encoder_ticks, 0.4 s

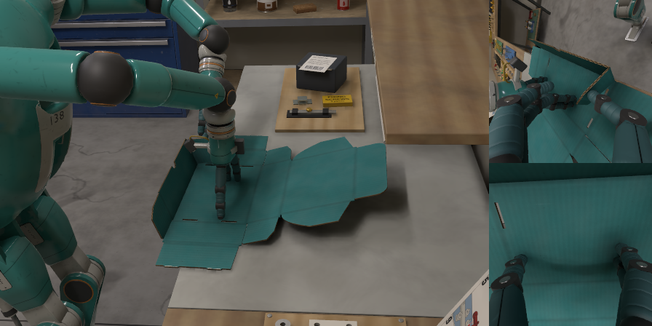R joints 100 35 -101 80 98 -63 -25, 511 -64 816, 1 0 -100, 4 100 0, 126, tips 0 -76 145, 12 74 146, -12 74 146. L joints 71 62 -66 104 112 -49 -35, 448 63 898, -4 -70 -71, -24 70 -67, 50, tips 0 35 145, 12 -33 147, -12 -33 147. Torso joints 466. Base. Camera 742 -1320 1602, -13 86 -49, 99 12 -6
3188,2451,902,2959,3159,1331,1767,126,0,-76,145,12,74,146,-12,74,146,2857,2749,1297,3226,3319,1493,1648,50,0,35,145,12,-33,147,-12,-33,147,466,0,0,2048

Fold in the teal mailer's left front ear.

3172,2446,898,2951,3155,1345,1756,118,0,-56,151,12,65,150,-12,67,149,2872,2717,1256,3284,3232,1551,1756,48,0,33,145,12,-33,147,-12,-33,147,464,0,0,2048
